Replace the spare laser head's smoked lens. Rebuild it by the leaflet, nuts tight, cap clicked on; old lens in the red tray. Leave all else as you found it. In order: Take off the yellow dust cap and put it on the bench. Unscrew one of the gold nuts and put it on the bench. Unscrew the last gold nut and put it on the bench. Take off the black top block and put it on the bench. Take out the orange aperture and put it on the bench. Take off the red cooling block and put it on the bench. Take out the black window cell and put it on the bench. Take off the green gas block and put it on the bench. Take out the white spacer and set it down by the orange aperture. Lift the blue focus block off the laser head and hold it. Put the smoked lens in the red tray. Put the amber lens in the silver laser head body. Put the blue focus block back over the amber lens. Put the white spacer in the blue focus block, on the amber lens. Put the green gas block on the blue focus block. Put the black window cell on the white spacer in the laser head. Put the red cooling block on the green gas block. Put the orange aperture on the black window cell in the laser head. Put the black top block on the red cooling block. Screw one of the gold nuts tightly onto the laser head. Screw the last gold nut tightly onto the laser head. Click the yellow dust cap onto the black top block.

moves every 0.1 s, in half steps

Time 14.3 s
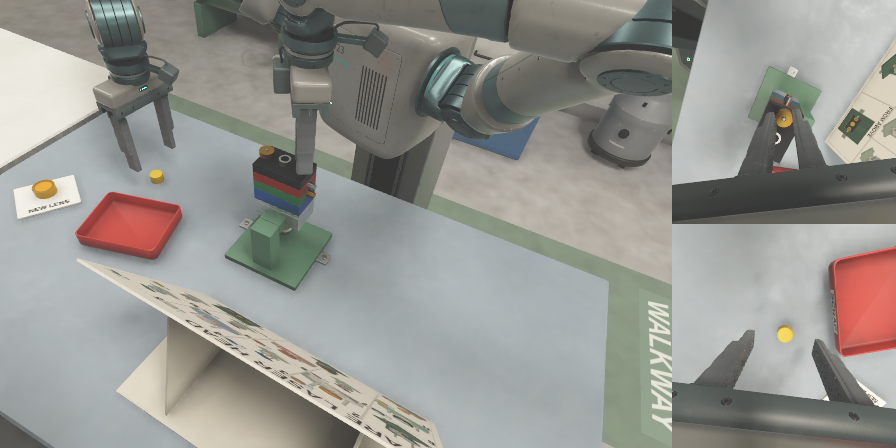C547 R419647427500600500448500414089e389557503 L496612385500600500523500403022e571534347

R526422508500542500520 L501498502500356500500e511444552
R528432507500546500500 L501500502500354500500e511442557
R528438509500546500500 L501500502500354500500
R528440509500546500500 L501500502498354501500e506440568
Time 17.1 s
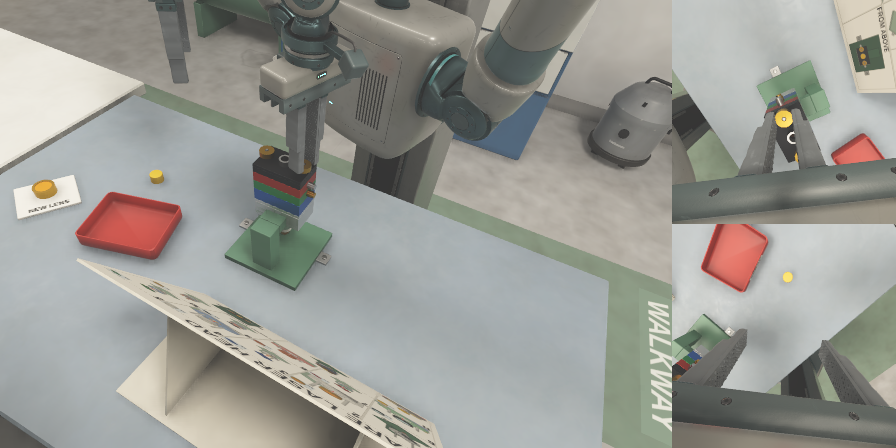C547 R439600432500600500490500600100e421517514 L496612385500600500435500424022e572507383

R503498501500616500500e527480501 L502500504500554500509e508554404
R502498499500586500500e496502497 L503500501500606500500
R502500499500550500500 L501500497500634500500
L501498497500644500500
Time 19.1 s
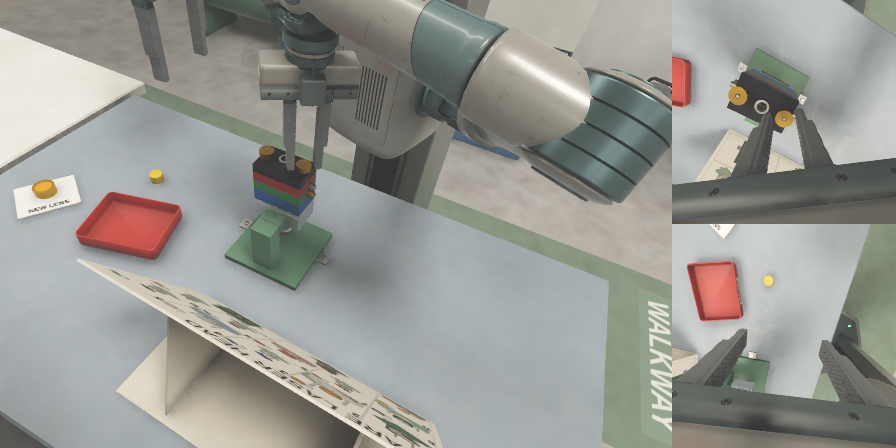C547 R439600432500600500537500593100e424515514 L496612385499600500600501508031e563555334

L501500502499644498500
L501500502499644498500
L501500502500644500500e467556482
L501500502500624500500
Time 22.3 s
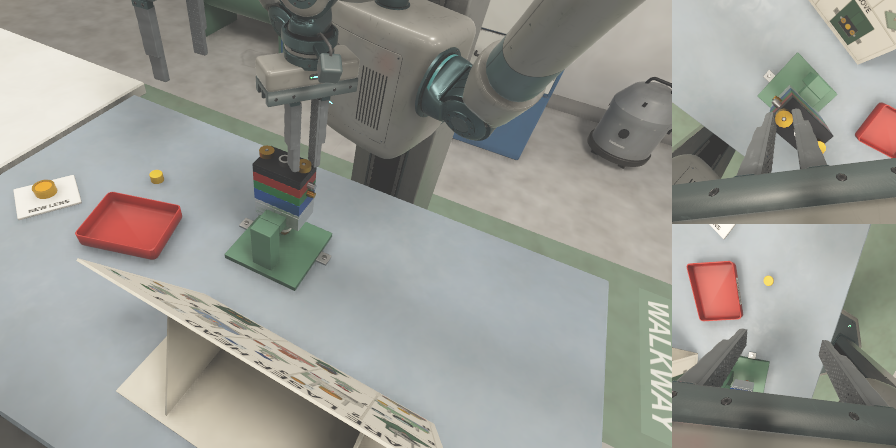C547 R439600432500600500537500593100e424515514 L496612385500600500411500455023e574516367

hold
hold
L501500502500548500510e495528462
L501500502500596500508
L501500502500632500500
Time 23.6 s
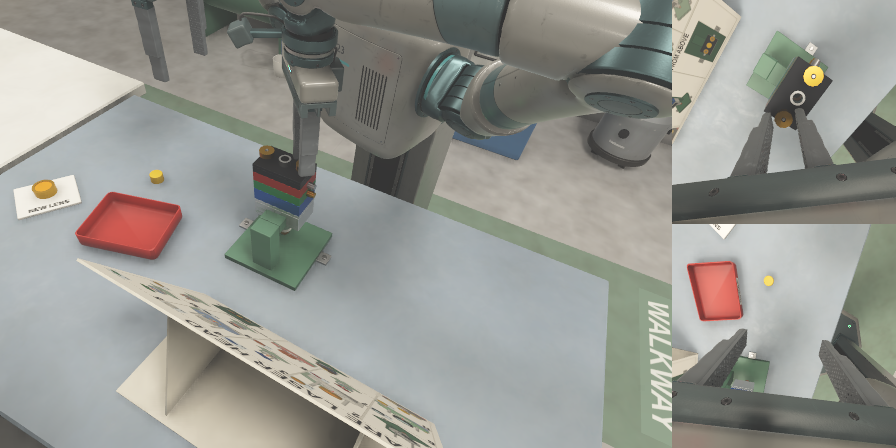C547 R439600432500600500537500593100e424515514 L496612385500600500483500599031e569540343

L503498501502646499500e478556464
L503500501502646499500
L503500501500644500500e477554469
L501500502500644500500
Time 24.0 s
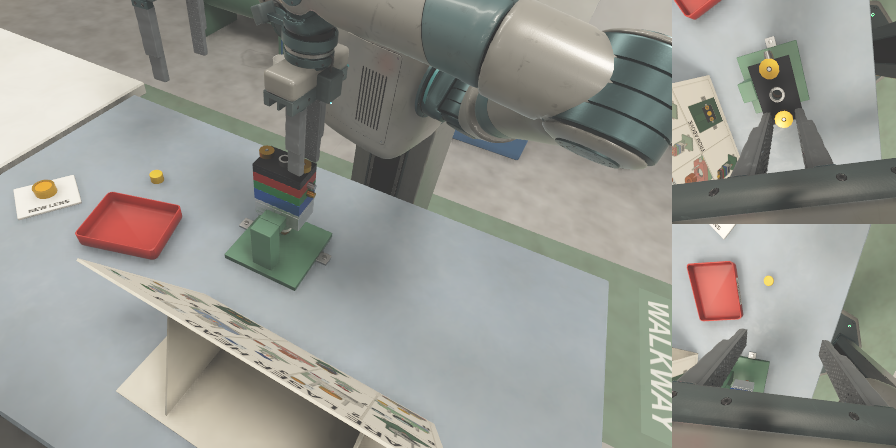C547 R439600432500600500537500593100e424515514 L496612385500600500562500578031e566549338

L501498502500646500500e472552473
L501498502500646500500
L501500502500646500500e472552478
L501500502500644500500
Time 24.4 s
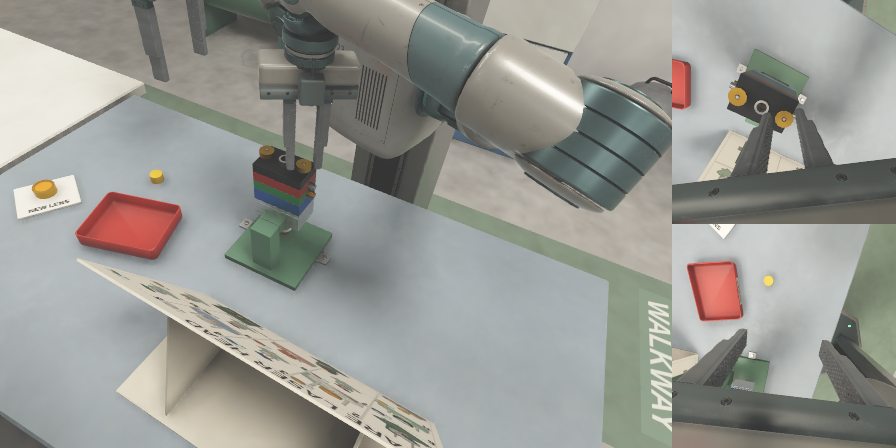C547 R439600432500600500537500593100e424515514 L496612385500600500600500506031e561557333

L501500502499646498500
L501498502499646498500e467554482
L501498502500646500500
L501498502500644500500e469552486
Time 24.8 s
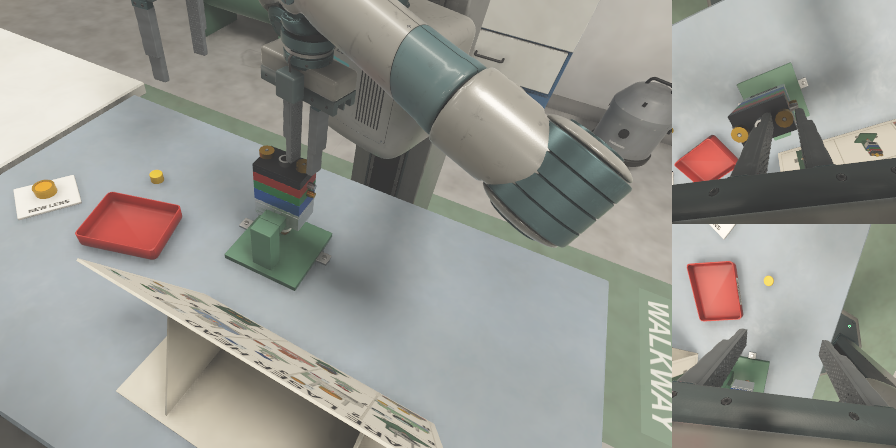C547 R439600432500600500537500593100e424515514 L496612385500600500571500430031e556566330

L502500504500644500500
L503500501498646501500e464554490
L503500501498638501500
L503498501500600500500e479532497
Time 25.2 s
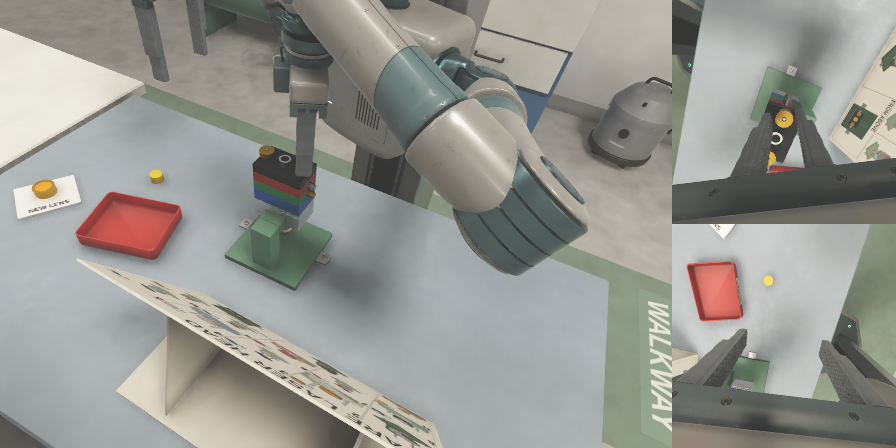C547 R439600432500600500537500593100e424515514 L496612385500600500497500400031e551575328

L501498502499546498469e500496500
L501498502499472498500e533446509
L501498502498412501500
L503498501500374500500e544434514
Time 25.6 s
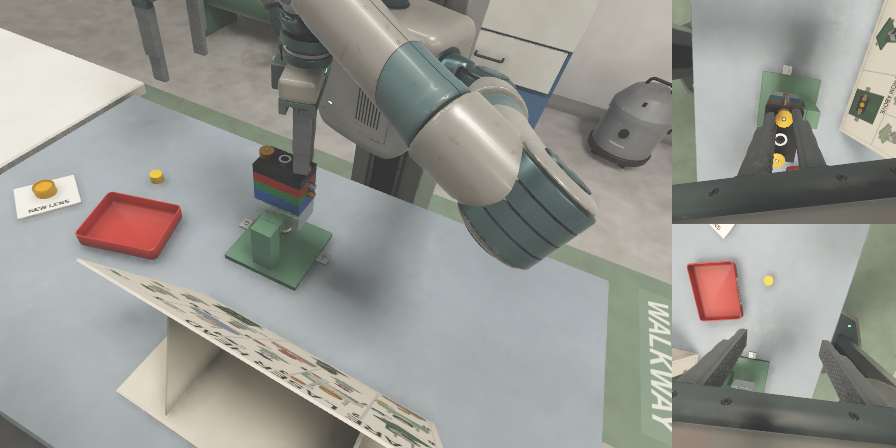C547 R439600432500600500537500593100e424515514 L496613385500600500494500400022e553570329

L503498501500358500500
L504498503500354500500e535444517
L502498504500354500500
L502498504500354500500e529446519
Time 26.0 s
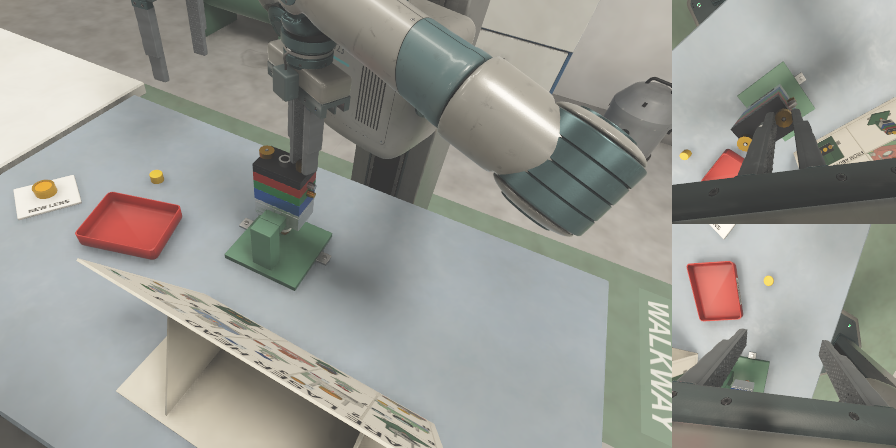C547 R439600432500600500537500593100e424515514 L496612385500600500569500427022e559561332

L502498504500354500500
L502498504500354500500e526448523
L502498504500356500500
L502498504500358500500
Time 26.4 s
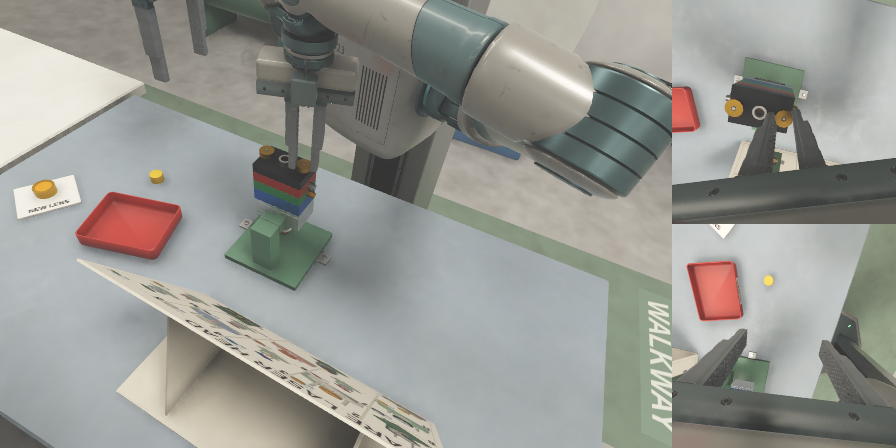C547 R440600432500600500537500593100e424515514 L496612385500600500600500502022e564552336

L502498504500362500500
L502498504500362500500
L502498504500360500500
L502498504500358500500e516452530
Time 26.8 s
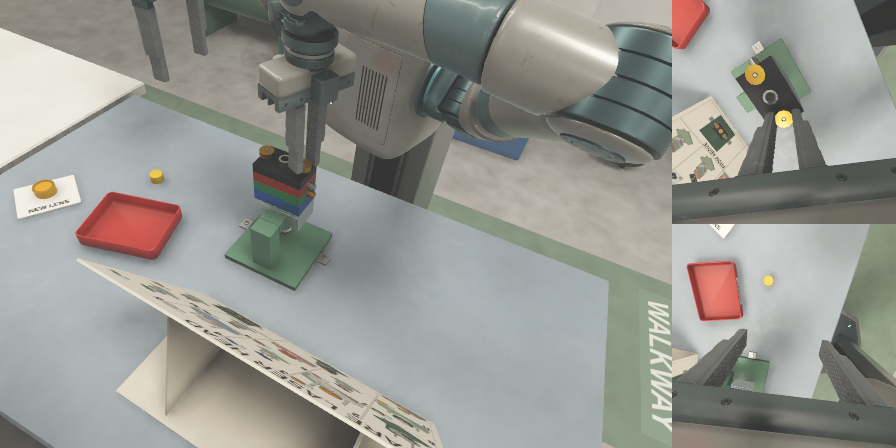C547 R440600432500600500537500593100e424515514 L496612385500600500568500573022e567546339

L499498503500356500500
L499498503500354500500e517444541
L499498503500354500500
L501498502500354500500
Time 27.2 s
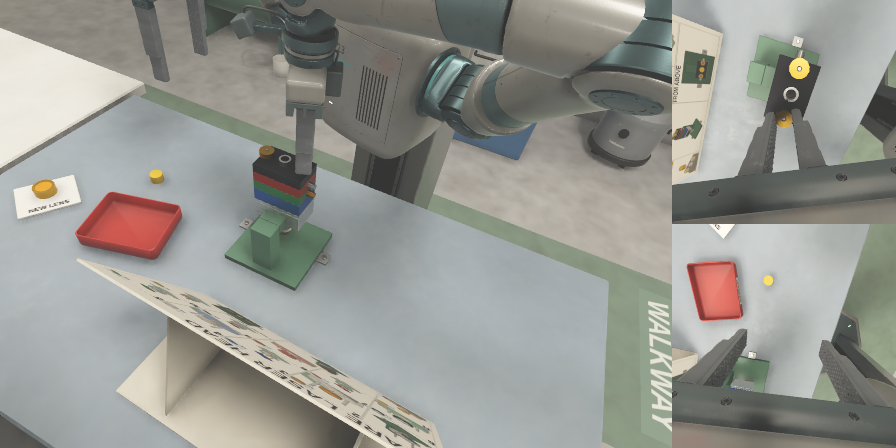C547 R440600432500600500537500593100e424515514 L496612385500600500491500600022e570537346

L501498502500354500500e514442549
L501498502500354500500
L501498502500354500500
L501498502500356500500e507440565
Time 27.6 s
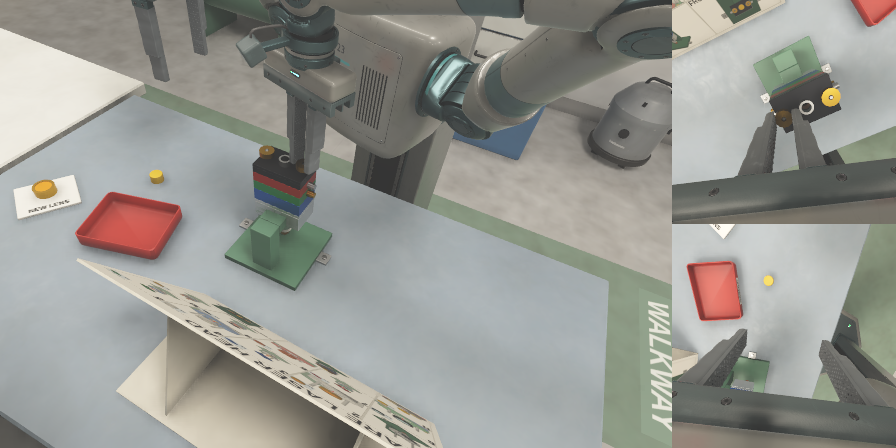C547 R440600432500600500537500593100e424515514 L496612385500600501420499560022e573527354

L501498502499356498500
L501498502499354498500
L501498502497354499500
L501498502497354499500e492436590
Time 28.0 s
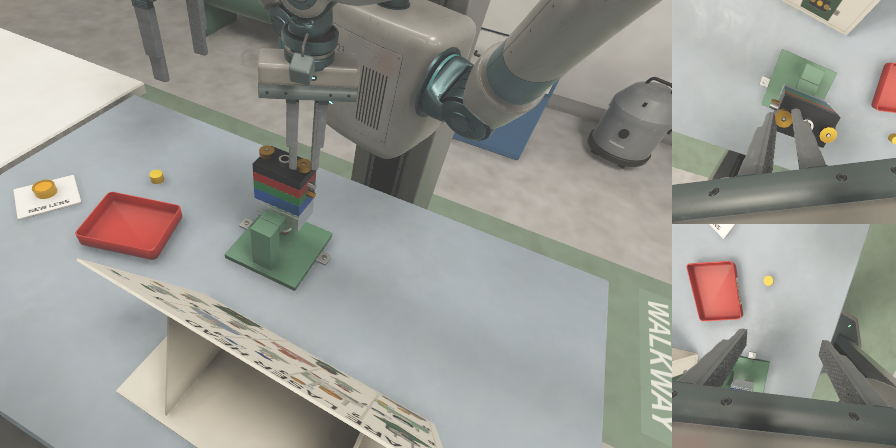C547 R440600432500600500537500593100e424515514 L496612385500600501402500481022e574517366

L501498502499358498500
L503498501499392498500
L503498501499440498510e492484526
L504498503499514498509e499534445
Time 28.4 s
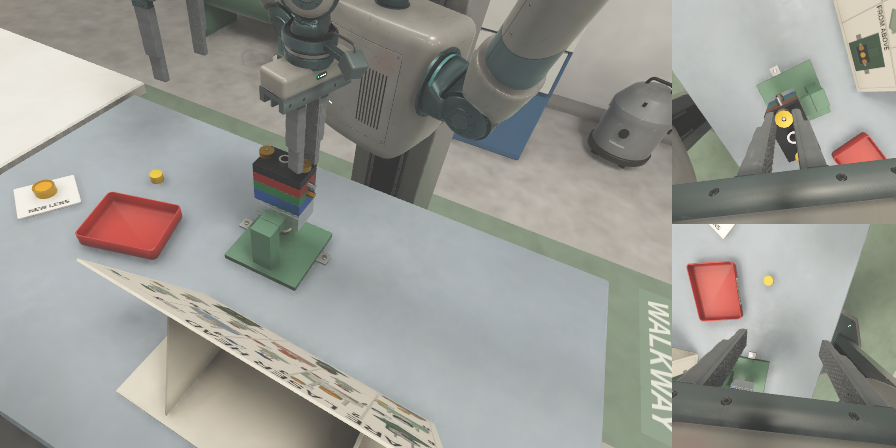C547 R439600432500600500537500593100e424515514 L496612386500600500434500424032e573509378

L503498501500578500500e502566397
L502500499500622500500
L501500497500640500500
L502498499500644500500
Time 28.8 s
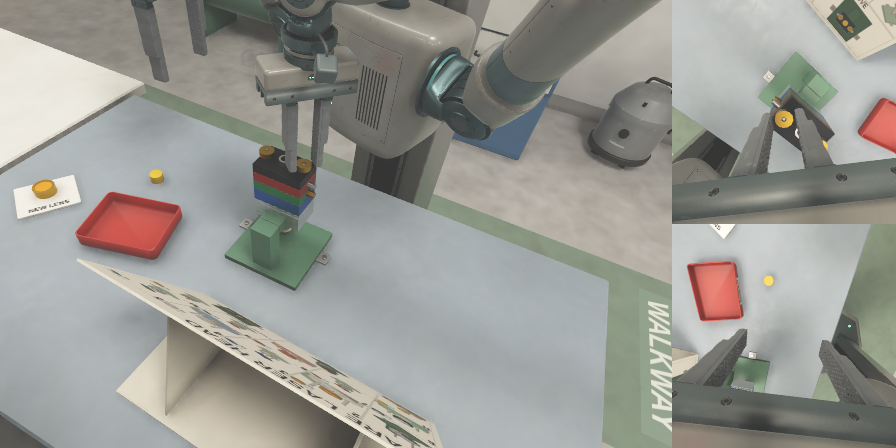C547 R439600432500600500537500593100e424515514 L496612385500600500405500469031e573520362

L501498502500644500500
L501498502501644502500e490564436
L501500502501646502500
L503498501500646500500
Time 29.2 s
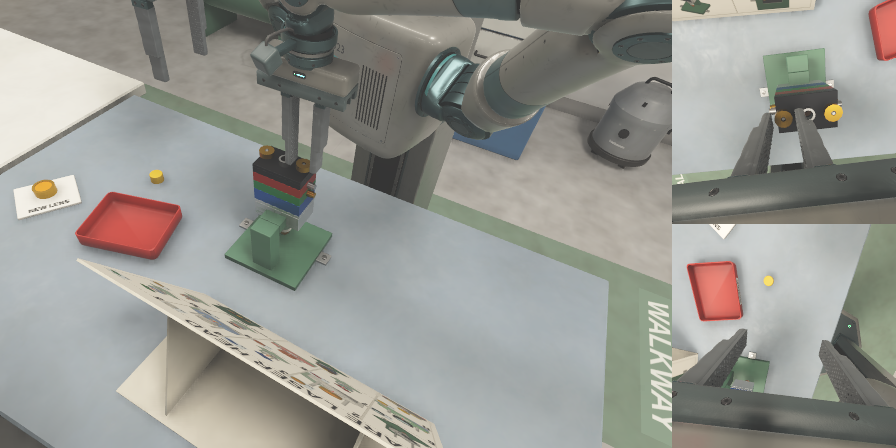C547 R439600432500600500537500593100e424515514 L496612385500600500413500550031e572530351

L501498502500646500500e481560451
L501498502500644500500
L501500502500644500500
L501500502500646500500e479556459
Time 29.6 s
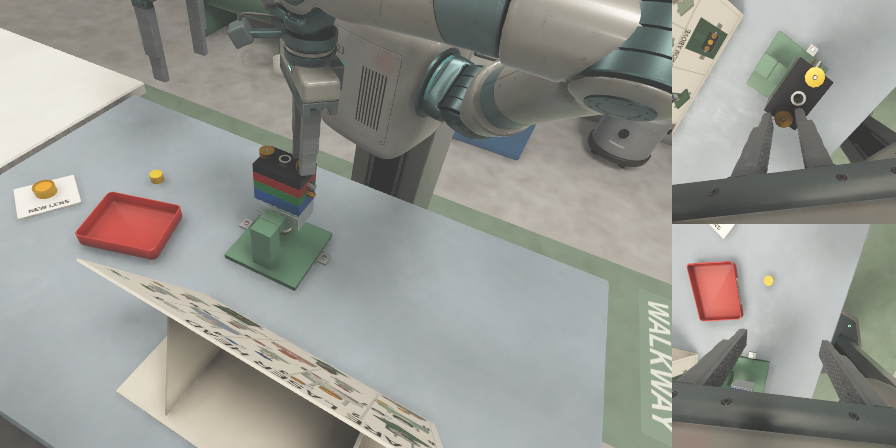C547 R439600432500600500537500593100e424515514 L496612385500600500479500598031e569540343

L501500502500646500500
L501500502500646500500
L503500501500644500500e477554469
L503498501500644500500
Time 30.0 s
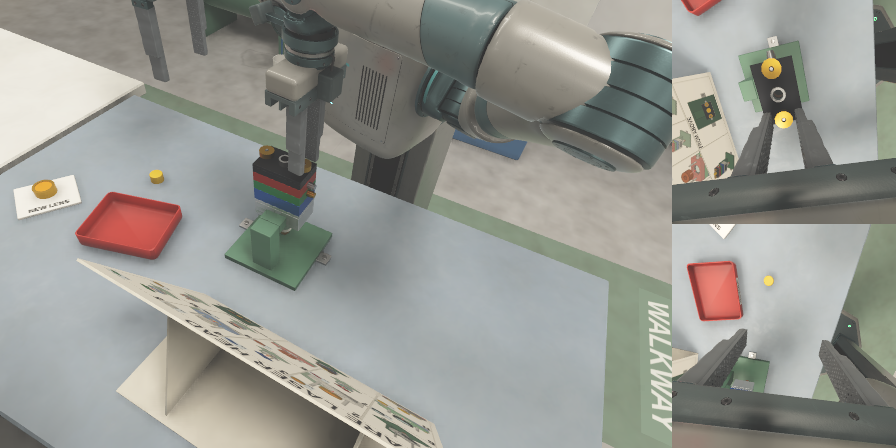C547 R439600432500600500537500593100e424515514 L496612385500600500559500581031e565549337

L503498501500644500500
L502498504499646498500e471552476
L501500502499646498500
L501500502499646498500e469550481
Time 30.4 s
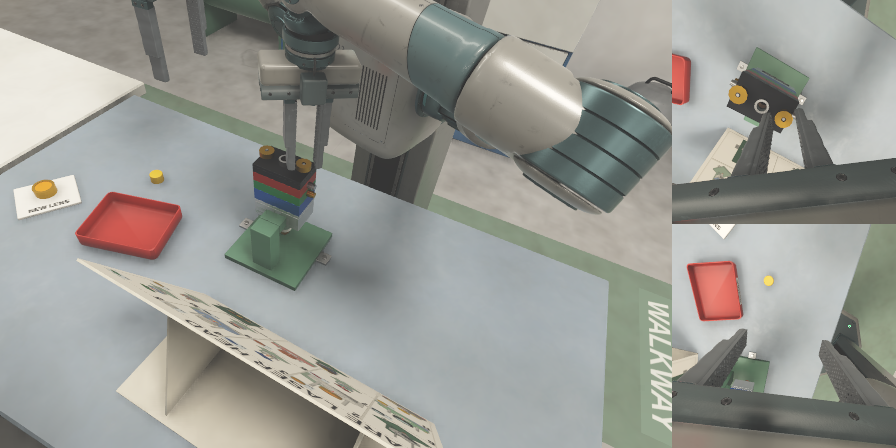C547 R439600432500600500537500593100e424515514 L496612385500600500599500511031e561558333

L501500502500642500500
L501498502500608500500
L501498502500562500500
L501498502
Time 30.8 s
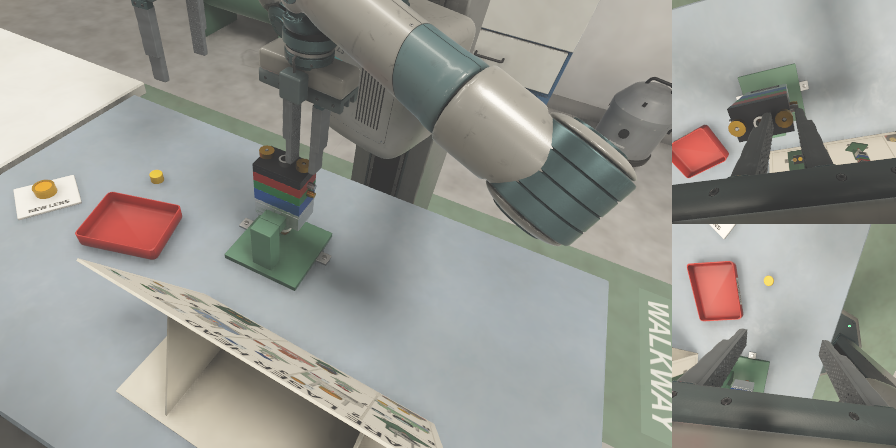C547 R439600432500600500537500593100e424515514 L496612385499600500586501450031e557565331

hold
hold
hold
L501498502500546500500e489516496
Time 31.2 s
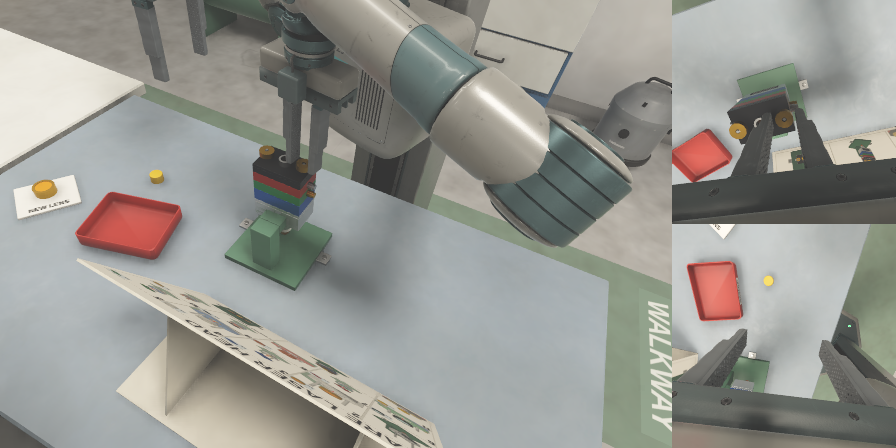C547 R439600432500600500537500593100e424515514 L496612385500600500583500445031e557565331

L501498502500586500500
L501500502500584500500
L503500501500550500500
hold
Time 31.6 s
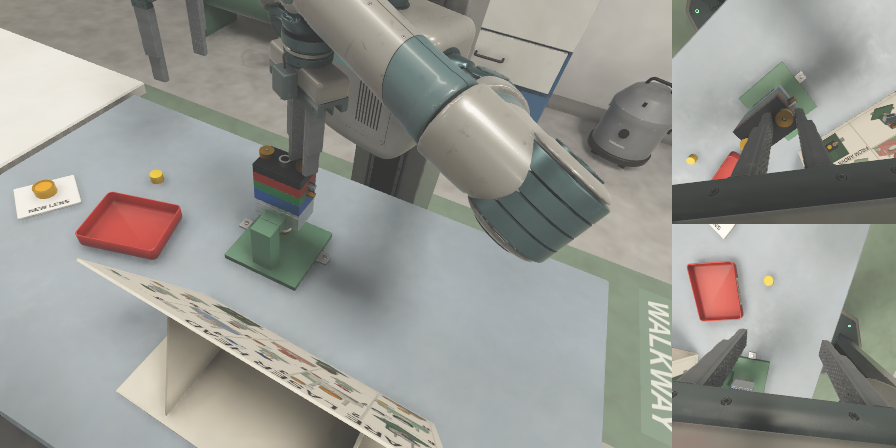C547 R439600432500600500537500593100e424515514 L496612385500600500555501416031e554570330

hold
hold
hold
L501500502500454500469e512480506
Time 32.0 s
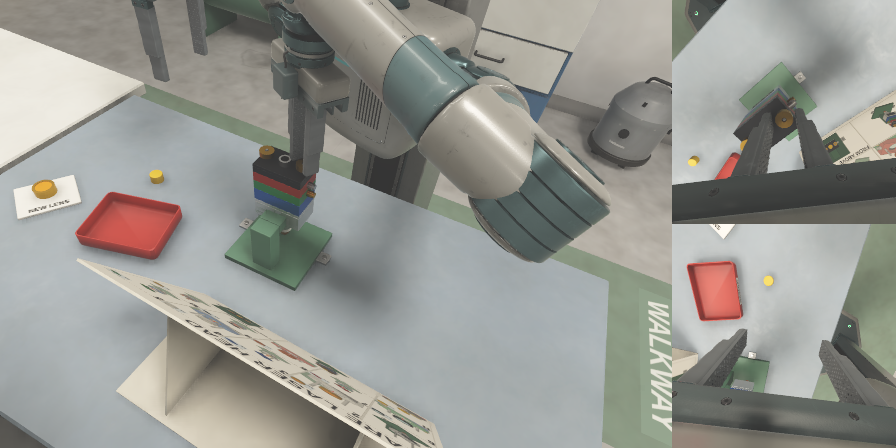C547 R439600432500600500537500593100e424515514 L496612385500600500555500416031e554570329

L501498502500408500500
L501498502500370500500
L501498502500358500500e527450516
L501498502500354500500
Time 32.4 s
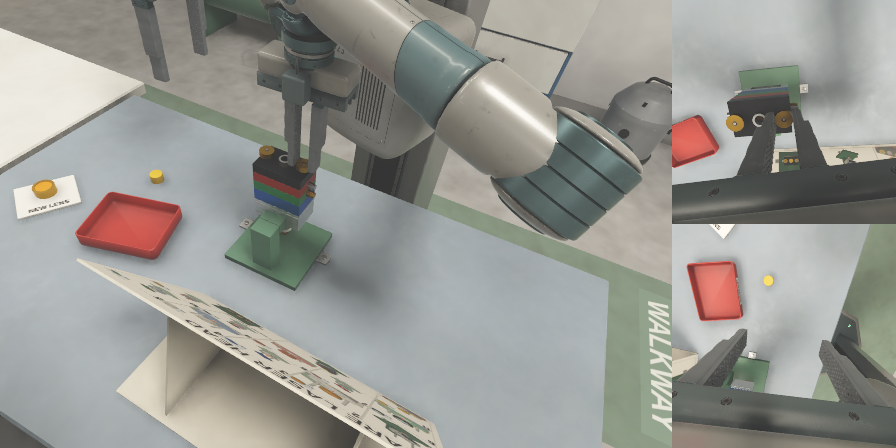C547 R440600432500600500537500593100e424515514 L496612385500600500596500471023e558563331

L501498502500354500500e530444521
L501498502500354500500
L501498502500354500500
L501498502500354500500e523450525
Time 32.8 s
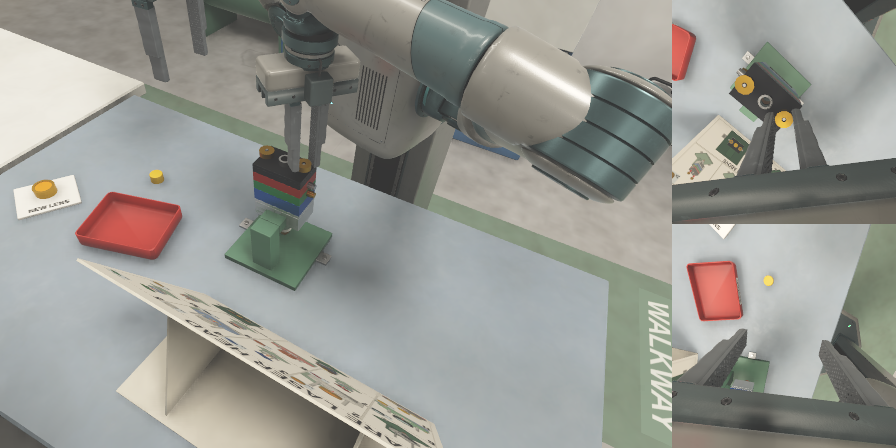C547 R440600432500600500537500593100e424515514 L496612385500600500585500552023e563554335

L501498502500356500500
L501498502500356500500e522444532
L501498502500354500500
L501498502500354500500
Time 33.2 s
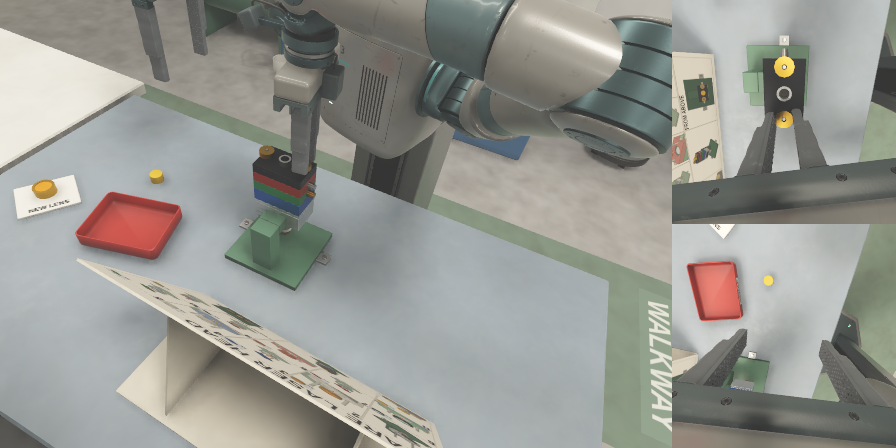C547 R440600432500600500537500593100e424515514 L496612385500600500519500598023e567545339

L501498502500354500500e518446538
L501498502500354500500
L501498502500354500500
L501498502500354500500e515444546
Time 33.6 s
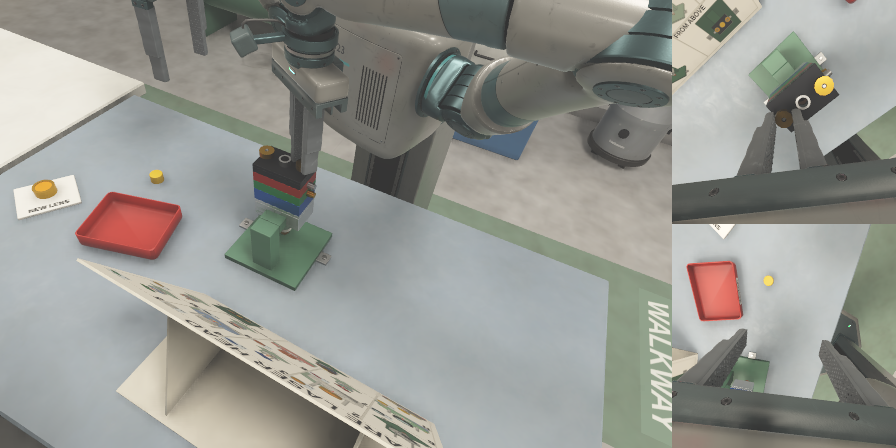C547 R440600432500600500537500593100e424515514 L496612385500600500439500579023e570536346

L501498502500356500500
L501500502500354500500e511438557
L501500502500354500500
L501500502500354500500
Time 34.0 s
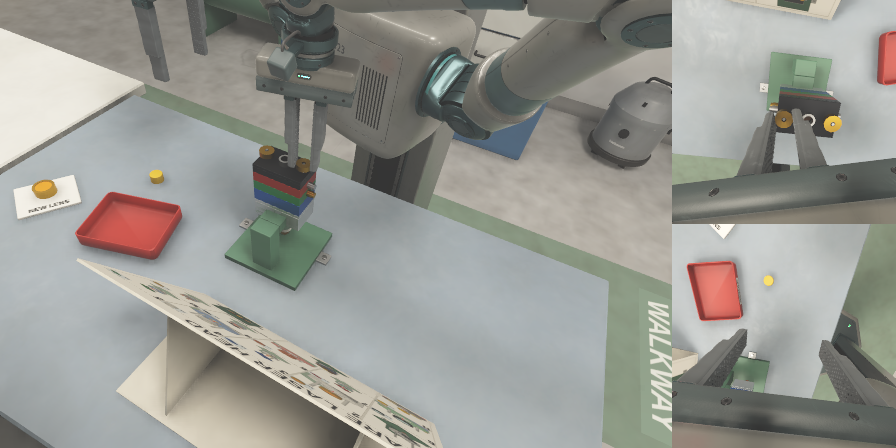C547 R440600432500600500537500593100e424515514 L496612385500600500400500508023e573526355

L501500502500356500500e504440569
L501500502499356498500
L501500502499362498500
L501500502499400498500
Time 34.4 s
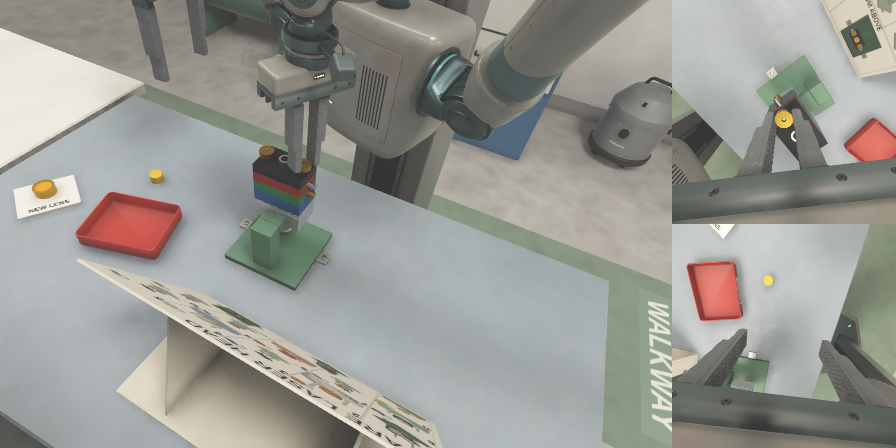C547 R440600432500600500537500593100e424515514 L496612385500600500426500433023e574517366

L501500502499454498510
L501500502500528500508e496530460
L501500502500588500500
L503498501500626500500
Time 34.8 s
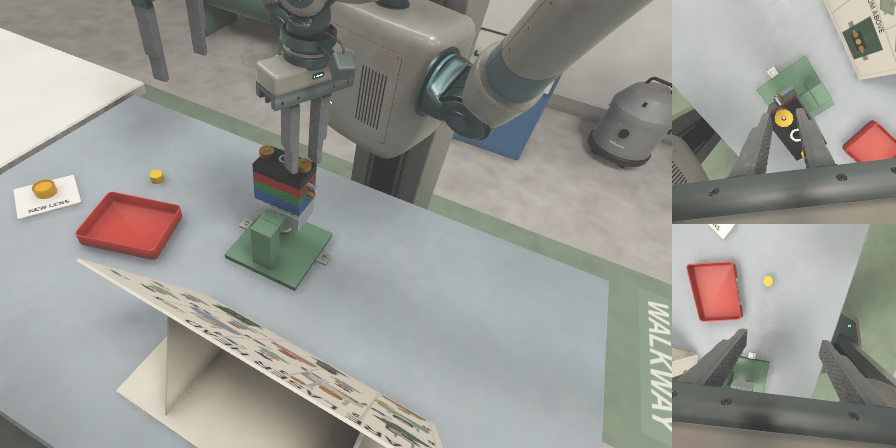C547 R439600432501600500537500593100e424515514 L495612386500600500416500445033e573518365

L504498498500642500500
L503498501500644500500
L501498502500644500500
L501498502500644500500e486562442
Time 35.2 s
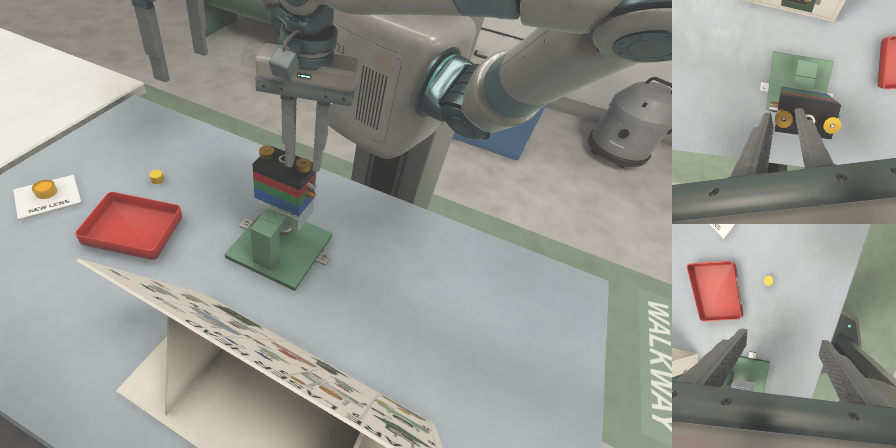C547 R439600432500600500537500593100e424515514 L496612385500600500403500525031e572529352

L501498502500646500500
L503500501500646500500
L503500501500646500500e480558454
L503500501500646500500
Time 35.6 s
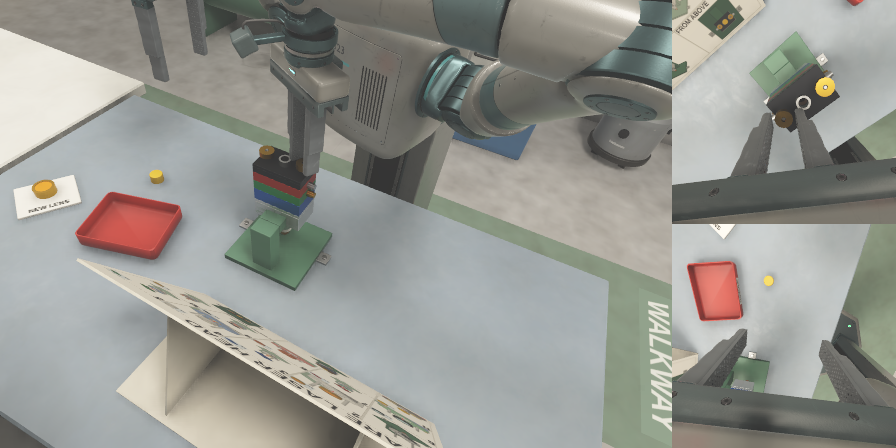C547 R439600432500600500537500593100e424515514 L496612385500600499454501589031e569539344

L501498502500646500500e480554463
L501498502502644499500
L501500502502644499500e479548470
L501500502502640499500e482540475
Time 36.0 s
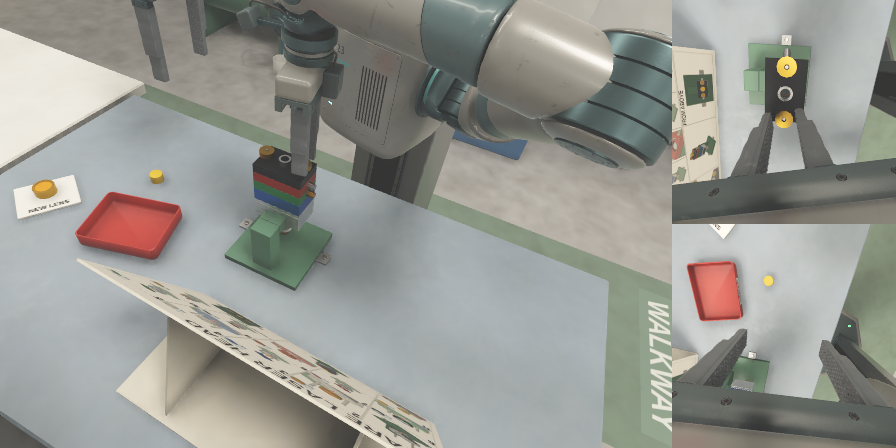C547 R439600432500600500537500593100e424515514 L496612385500600500535500594031e566548338

L501500502500638500500
L501498502500638500500e479544479
L501498502500640500500
L501498502500642500500
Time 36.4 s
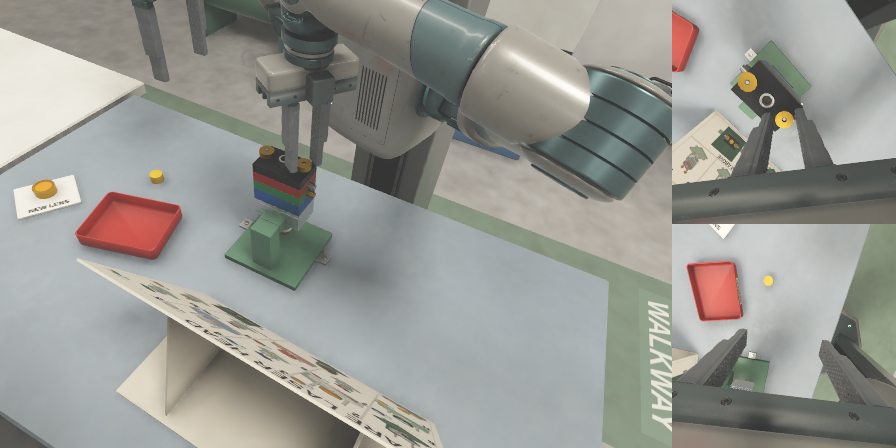C547 R439600432500600500537500593100e424515514 L496612385500600500591500541031e563554335

L501500502500644500500e472552478
L501500502500646500500
L503500501500646500500
L504500503500646500500e468554484
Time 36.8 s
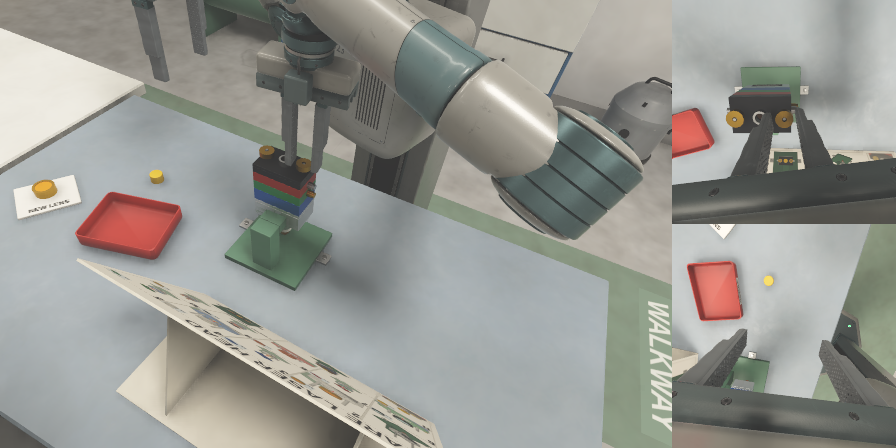C547 R439600432500600500537500593100e424515514 L496612385500600500591500459031e558563331

L503500501500642500500
L501498502498608501500
L501498502499558498469
L501498502499486498500
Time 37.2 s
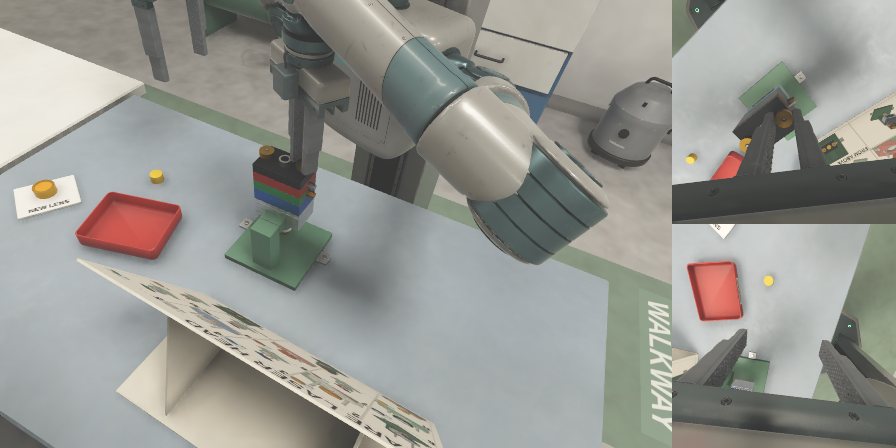C547 R439600432500600500537500593100e424515514 L496612385500600500556500417024e554570329

L502498504499422498500e517468508
L502498504500380500500
L502498504498360501500
L502498504500356500500e530448517
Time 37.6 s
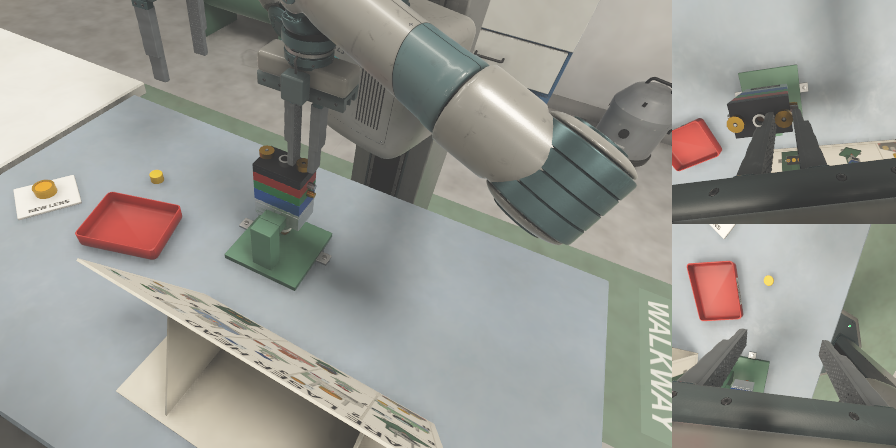C547 R440600432500600500537500593100e424515514 L496612385500600500591500458024e557564331

L502498504500354500500
L502498504500354500500
L502500504500354500500e525450521
L502500504500354500500
